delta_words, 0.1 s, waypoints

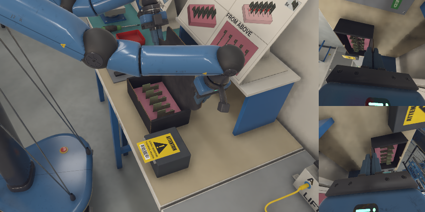R 155 626 637, -15 93 34, -92 0 -40, 6. L 26 635 927, 23 82 -52, 91 0 41, 6. Base. Camera 794, 3 72 69, 100 -4 0

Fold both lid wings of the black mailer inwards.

R near 1 cw 1 close 6 L left 1 up 1 away 1 ccw 1 close 6 B500500500
